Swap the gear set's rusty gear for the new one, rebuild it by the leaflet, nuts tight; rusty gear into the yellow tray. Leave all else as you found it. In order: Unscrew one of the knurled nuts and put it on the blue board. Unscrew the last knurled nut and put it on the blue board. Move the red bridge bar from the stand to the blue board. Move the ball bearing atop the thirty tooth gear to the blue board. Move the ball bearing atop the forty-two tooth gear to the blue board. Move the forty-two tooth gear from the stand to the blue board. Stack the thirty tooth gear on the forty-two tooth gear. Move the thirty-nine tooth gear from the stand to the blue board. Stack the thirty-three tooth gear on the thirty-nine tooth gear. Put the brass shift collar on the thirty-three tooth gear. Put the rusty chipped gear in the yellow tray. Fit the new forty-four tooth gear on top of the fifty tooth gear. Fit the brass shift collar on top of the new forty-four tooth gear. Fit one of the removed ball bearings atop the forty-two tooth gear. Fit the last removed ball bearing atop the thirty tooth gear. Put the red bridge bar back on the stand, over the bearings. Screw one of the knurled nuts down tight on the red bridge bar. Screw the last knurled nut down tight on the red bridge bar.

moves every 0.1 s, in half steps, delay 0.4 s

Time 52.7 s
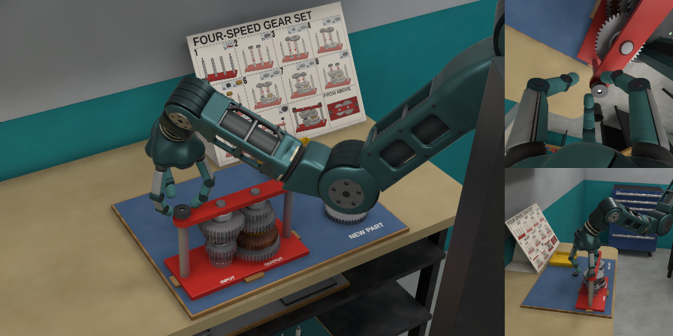C535 R473702510499600499547500412040t500473652i523513652m472516654e542666476

R444500479499506499500m501499500
R431502475497504500500t500505499
R453502498500502500500t500508498
R487498532501504501500t500504499m499500500
R511494559501506501500t500501500
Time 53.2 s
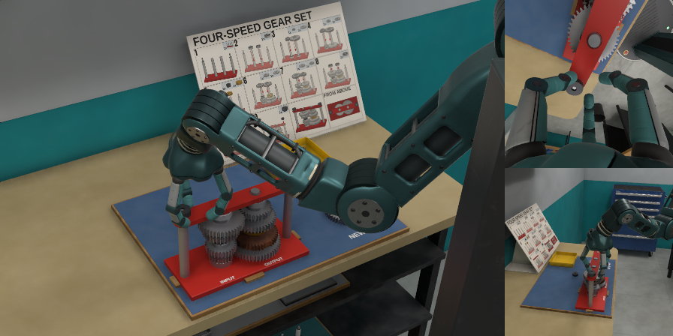C535 R476702502500600500541500409041t500467654i523513653m477513652e542666472

R516496574501506501500t500499501
R506500556i493496498
Rt500499500
R494502500
Ri500500499
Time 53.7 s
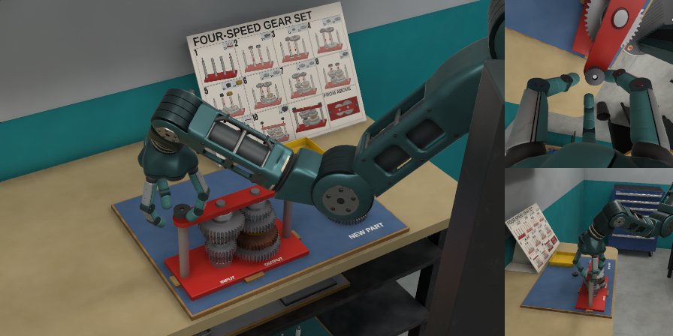C535 R471702507501600501538500407041t500474652i529517654m476514653e538663476

R503496494i501500500
hold
R513500495
R530502479500504500500
R544502464500506500500
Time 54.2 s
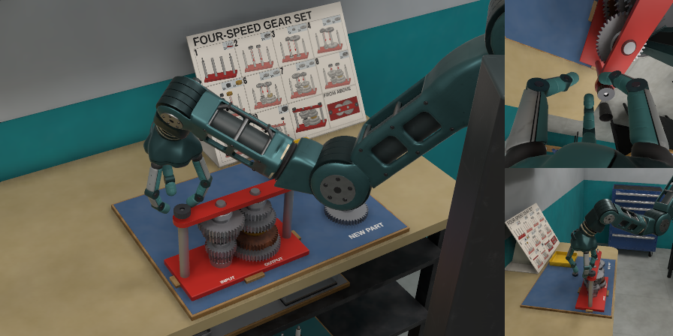C535 R471702511500600500537500407038t500473652i523513652m476514653e538663477

R554502455499506499500
R536500460500506497500m506497498
R489498471499506499500
R449500478499506499500m502499500
R428502481500504500500
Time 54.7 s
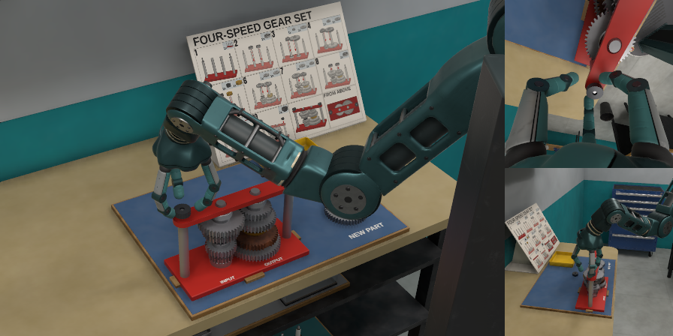C535 R477702507499600500534500406042t500473652i524514652m471517654e545668473

R439504490500502500500
R477500522500504500500t500507498
R510496549499506501500t500502500
R525496568500506503500m499500500
R530498557500506503500t500499501i493496499
